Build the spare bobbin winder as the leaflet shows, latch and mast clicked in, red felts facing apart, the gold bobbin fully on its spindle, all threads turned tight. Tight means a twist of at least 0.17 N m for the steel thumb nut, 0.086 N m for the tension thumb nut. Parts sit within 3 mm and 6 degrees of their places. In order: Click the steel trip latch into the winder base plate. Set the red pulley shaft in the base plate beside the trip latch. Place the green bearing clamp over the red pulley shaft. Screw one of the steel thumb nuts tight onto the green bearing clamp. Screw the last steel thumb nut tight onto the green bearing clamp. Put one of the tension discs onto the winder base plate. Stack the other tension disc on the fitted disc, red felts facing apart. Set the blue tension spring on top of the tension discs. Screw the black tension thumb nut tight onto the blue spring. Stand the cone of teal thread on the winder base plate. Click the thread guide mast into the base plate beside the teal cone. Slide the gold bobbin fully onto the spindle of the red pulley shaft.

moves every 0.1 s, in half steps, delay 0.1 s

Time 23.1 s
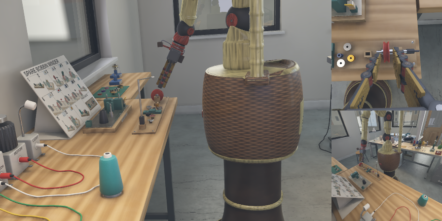C516 R488595692453588505510500600027e547439657

hold
R494512498e486514511
R490526499e479522521
R492530500
R496520501499500502481
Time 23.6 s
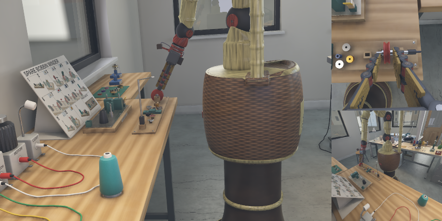C516 R487599692454588504510500600027e544441659

R501510498
hold
hold
hold
